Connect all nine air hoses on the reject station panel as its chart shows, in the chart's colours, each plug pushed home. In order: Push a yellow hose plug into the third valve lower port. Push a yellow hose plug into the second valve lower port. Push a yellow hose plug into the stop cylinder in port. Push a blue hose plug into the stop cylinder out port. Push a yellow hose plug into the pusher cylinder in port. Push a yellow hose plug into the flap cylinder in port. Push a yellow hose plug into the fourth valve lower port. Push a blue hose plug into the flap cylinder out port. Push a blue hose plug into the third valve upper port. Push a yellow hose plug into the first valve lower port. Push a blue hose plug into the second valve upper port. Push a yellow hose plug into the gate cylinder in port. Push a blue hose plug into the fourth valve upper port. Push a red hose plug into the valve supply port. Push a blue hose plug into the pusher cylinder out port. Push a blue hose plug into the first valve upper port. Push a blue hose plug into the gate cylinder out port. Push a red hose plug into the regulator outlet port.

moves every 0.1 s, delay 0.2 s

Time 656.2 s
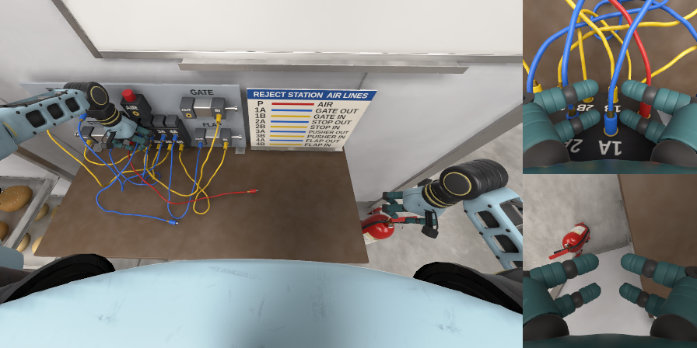C562 R599639290500600500405500531019t519482609i519518609m481518609r481482609e615587214 L394644352507600500400507505020t519518609i519482609m481482609r481519609e390559282 E501562

L499462489e486481484
L499452481
L502455463500505500500
L506467446499512500500
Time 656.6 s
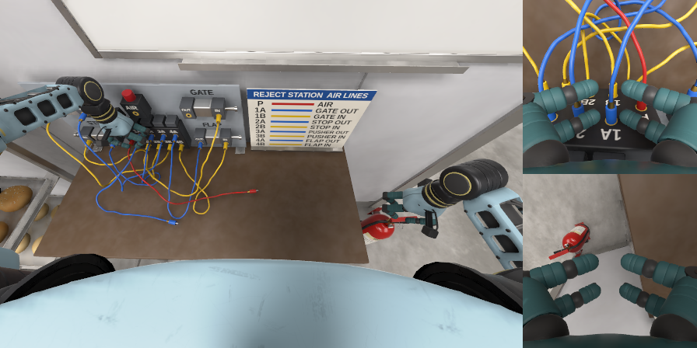C562 R599638289500600500405500531019t519482609i519518609m481518609r481482609e615587214 L394633349507600501400507505020t519518609i519482609m481482609r481519609e385553276 E501562

L511488433499525501500
L515504430499536501500
L520516434499545501500
L525521442499548501500
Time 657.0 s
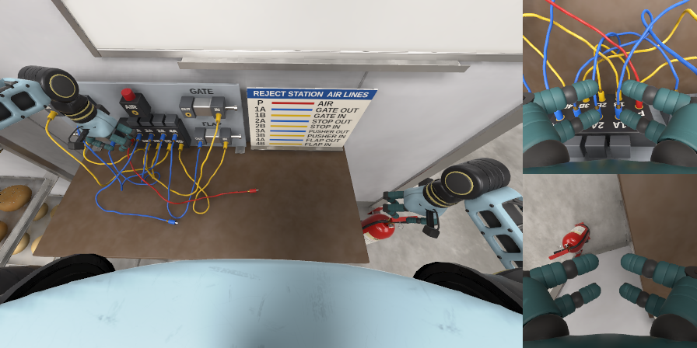C562 R599638290500600500405500531019t519482609i519518609m481518609r481482609e615587215 L396625333506600500403505523020t519518609i519482609m481482609r481519609e377551258 E501562

L530523450500549501500
L534524455500550501500
L537525458500550501500
L539527460501549501500
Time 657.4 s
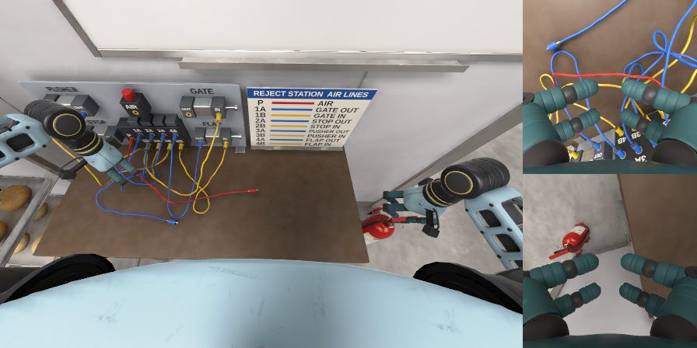C562 R599638290500600500405500531019t519482609i519518609m481518609r481482609e615587215 L405632314503600498430503571020t519518609i519482609m481482609r481519609e375553247 E501562

L542532460501548500500
L543537461502546500500
L537543466501538499500e503506523
L527546474501527499500e506509527
